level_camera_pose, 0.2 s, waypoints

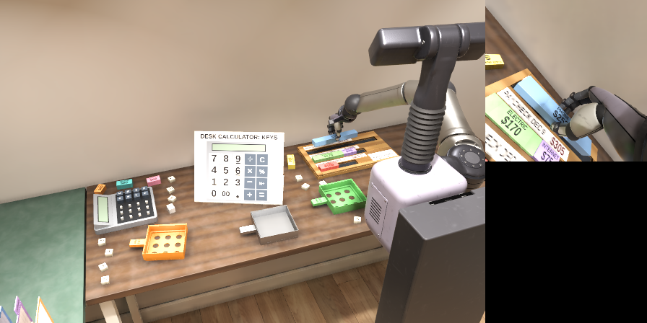R 302 906 1392, 0 100 -1, -29 1 96, 21, tips 13 21 105, 21 54 106, 5 55 105, -8 34 48. Base. Camera 995, -3 59 81, 100 5 0
R576727598500600499471501596021t500500500i500500500m500500500r500500500 B500500500

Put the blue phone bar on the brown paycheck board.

R572733601499600500471500596007t501513497i499492498m500495499r500501499
